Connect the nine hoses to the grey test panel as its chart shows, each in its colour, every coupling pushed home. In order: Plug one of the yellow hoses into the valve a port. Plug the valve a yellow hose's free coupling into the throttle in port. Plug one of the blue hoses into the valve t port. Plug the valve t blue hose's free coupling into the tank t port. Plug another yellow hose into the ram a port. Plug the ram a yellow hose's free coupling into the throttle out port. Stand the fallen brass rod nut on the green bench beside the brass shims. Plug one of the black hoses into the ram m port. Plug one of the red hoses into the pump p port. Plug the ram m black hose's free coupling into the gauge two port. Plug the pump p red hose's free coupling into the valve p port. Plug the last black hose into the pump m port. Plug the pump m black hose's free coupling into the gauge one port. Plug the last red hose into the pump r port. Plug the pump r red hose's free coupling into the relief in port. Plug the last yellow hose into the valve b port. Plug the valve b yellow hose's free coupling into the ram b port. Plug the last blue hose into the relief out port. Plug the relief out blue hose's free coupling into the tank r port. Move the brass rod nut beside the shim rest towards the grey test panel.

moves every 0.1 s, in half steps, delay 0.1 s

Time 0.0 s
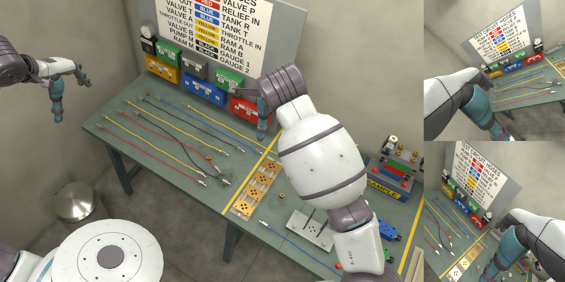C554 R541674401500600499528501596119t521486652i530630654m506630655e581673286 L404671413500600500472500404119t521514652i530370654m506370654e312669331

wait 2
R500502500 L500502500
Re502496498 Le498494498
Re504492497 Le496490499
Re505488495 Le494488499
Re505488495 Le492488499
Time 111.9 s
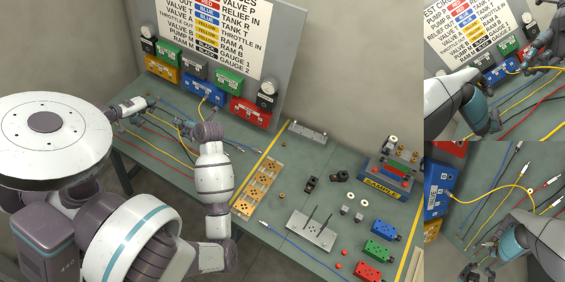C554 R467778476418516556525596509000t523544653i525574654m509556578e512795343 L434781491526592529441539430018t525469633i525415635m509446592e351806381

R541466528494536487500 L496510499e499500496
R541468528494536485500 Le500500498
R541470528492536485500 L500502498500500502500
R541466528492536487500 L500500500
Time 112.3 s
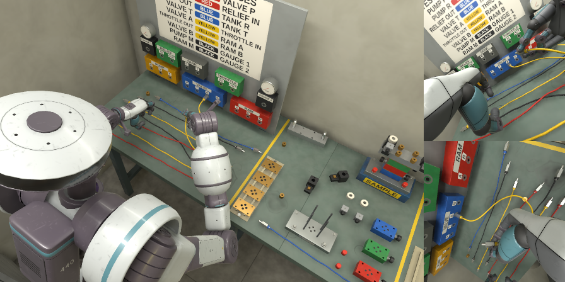C554 R478771483441528575536593494000t523544653i525574654m509556578e512792351 L432785491519594528448534422018t525469633i525415635m509446592e352806379

R541470528492536487500
R539470530492536485500
R540470532492536485500e500468561
R540470536492536487500e502464562
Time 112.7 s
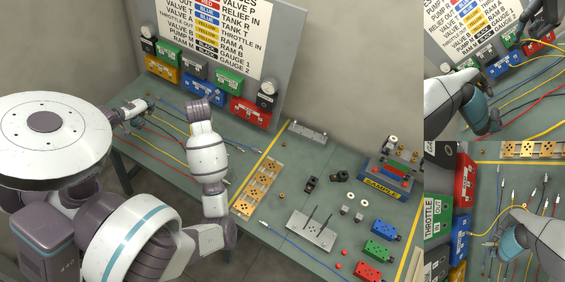C554 R488764490465538586542588478000t523544653i525574654m509556578e511788362 L432785491519594529448534422018t525469633i525415635m509446592e352806380

R548478545494532487500e502462561
R552486557494526489500e501462559
R550496561495518493500e504464548
R546504557497510496500e506470538
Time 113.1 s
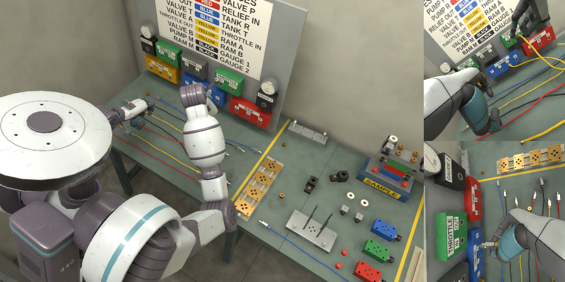C554 R499760500489544589543583464000t523544653i525574654m509556578e511780375 L432785491519594529448534422018t525469633i525415635m509446592e352806380

R536508549500504498500e506478525
R528510538e505486515
R516504522
hold
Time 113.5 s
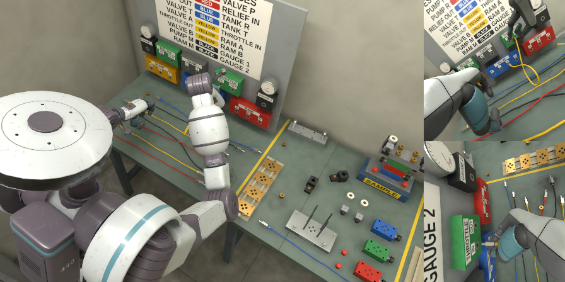C554 R506761510494546589543582461000t523544653i525574654m509556578e512774381 L432785491519594529448534422018t525469633i525415635m509446592e352806380

hold
hold
hold
hold
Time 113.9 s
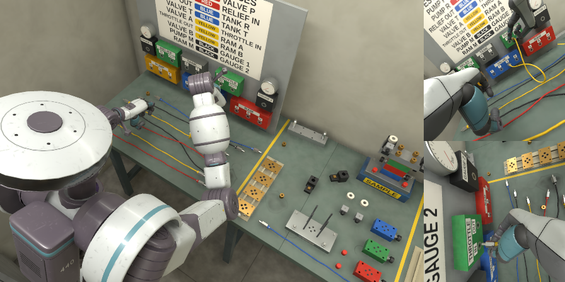C554 R508761512494545589543582461000t523544653i525574654m509556578e512774381 L432785491519594529448534422018t525469633i525415635m509446592e352806380

hold
R499502504498498502500
R497506507494496503500
R497506509494496503500
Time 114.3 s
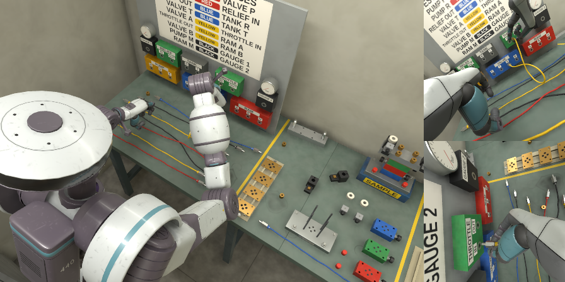C554 R507762512493546589543582461000t523544653i525574654m509556578e512774382 L432785491519594529448534422018t525469633i525415635m509446592e352806380

R497506509496496503500
R497504507498498502500
hold
hold
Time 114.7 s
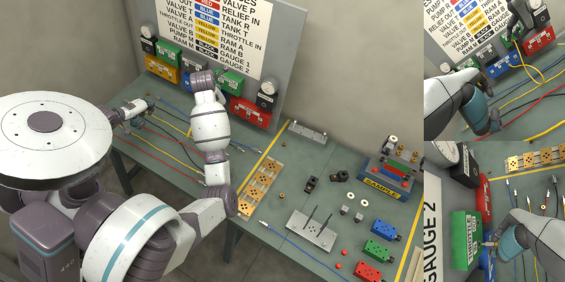C554 R507763513490548587542581460000t523544653i525574654m509556578e512773383 L432785491519594529448534422018t525469633i525415635m509446592e352806380

hold
hold
R504498501t503521493
R507498507498500500500
R508498509
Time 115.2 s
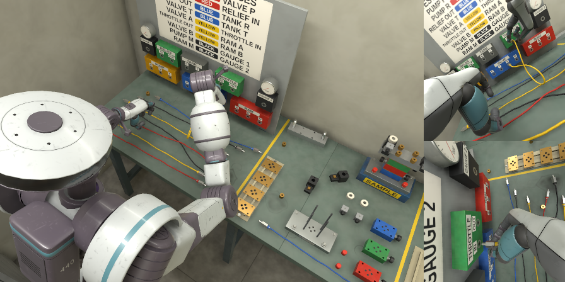C554 R507763513490548587542581460000t523544653i525574654m509556578e512773383 L432785491519594529448534422018t525469633i525415635m509446592e352806380

R506500509
R505500507
R505498505
R505498505
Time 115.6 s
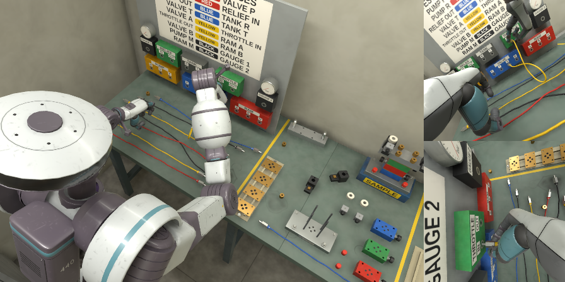C554 R508763516490549587542581459000t523544653i525574654m509556578e512771385 L432785491519594529448534422018t525469633i525415635m509446592e352806380

R505500507
R506500509
R508498509
R508498511
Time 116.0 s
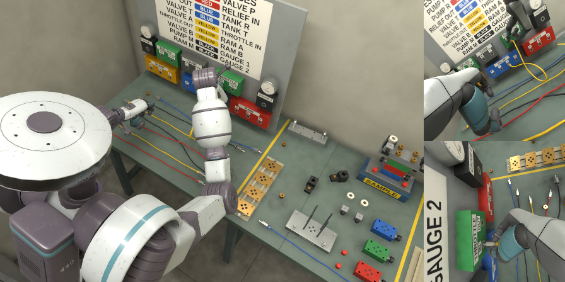C554 R509763516490549587542581459000t522544653i525574654m509556578e512771385 L432785490519594529448534422018t525469633i525415635m509446592e352806380

R505500507
R500500500
hold
hold
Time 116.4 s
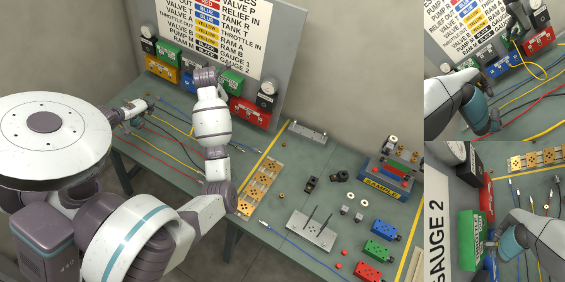C554 R509763517490549587542581459000t523544653i525574654m509556578e511771386 L432785491519594529448534422018t525469633i525415635m509446592e352806380

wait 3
Rt505526490i504473489m500500501
Rt507540480i508460478
Rt508545476i509455474
R502500502t508546475
